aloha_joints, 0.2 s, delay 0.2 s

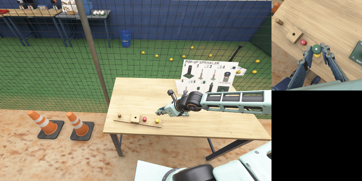R joints 65 59 66 138 86 -22 17, 427 80 138, 29 42 -86, 83 -56 0, 27. Torso joints 442. Base. Camera -2 151 778, 66 14 -74, 21 -98 0
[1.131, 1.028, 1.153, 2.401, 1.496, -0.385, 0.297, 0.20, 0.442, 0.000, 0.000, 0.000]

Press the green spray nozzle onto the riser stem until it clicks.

[1.286, 0.900, 1.327, 2.337, 1.847, -0.523, 0.219, 0.09, 0.442, 0.000, 0.000, 0.000]
